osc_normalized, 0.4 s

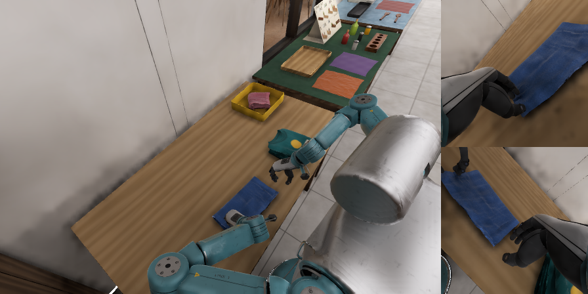R 380 -139 875, -16 3 -99, 94 30 -14, 35, tips 15 22 124, 21 72 125, 4 72 125. L 382 138 846, -3 0 -100, -100 2 3, 25, tips 15 -27 125, 21 -66 125, 4 -67 125. Base. Camera 134 378 1719, 52 -42 -75, -69 -72 -7

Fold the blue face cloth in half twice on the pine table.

[0.000, 0.000, 0.000, 0.000, 0.000, 0.000, 0.27, 0.000, 0.000, 0.000, 0.000, 0.000, 0.000, 0.000, 0.000, 0.000, -0.015, -0.002, 0.029, 0.000, 0.000, 0.000, 0.48, 0.000, 0.000, 0.000, 0.000, 0.000, 0.000, 0.000, 0.000, 0.000, 0.000, 0.000, 0.000]
